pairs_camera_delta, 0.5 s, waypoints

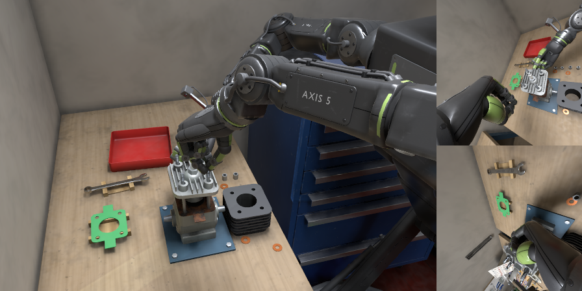R -99 21 893, -36 29 -88, -36 83 42, 0, tips -13 46 117, 20 34 78, 6 44 74, -10 40 66, -22 39 59. L -19 34 693, 0 82 57, 86 29 -43, 0, tips 15 -41 120, 24 -49 125, 5 -48 125, -10 -42 59, -21 -41 53. Base. Camera 706, 0 -82 -57

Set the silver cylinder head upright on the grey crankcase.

R: position x=-3 y=-2 z=+1 rotation rx=+1.7 ry=-3.2 rz=-5.8 grip=+1 thumb thumb_x=-1 thumb_y=-1 thumb_z=-1 index index_x=+0 index_y=-1 index_z=-2 middle middle_x=+0 middle_y=+0 middle_z=+0 ring ring_x=+0 ring_y=+0 ring_z=+0 little little_x=+0 little_y=+0 little_z=+0 | L: position x=+2 y=-2 z=+1 rotation rx=-0.2 ry=+0.0 rz=+0.0 thumb thumb_x=+1 thumb_y=-9 thumb_z=-4 index index_x=-2 index_y=+5 index_z=-2 middle middle_x=+0 middle_y=+3 middle_z=-3 ring ring_x=+0 ring_y=-1 ring_z=-2 little little_x=+0 little_y=-1 little_z=-2 | base forward=+0 left=+0 turn_left=-0.1
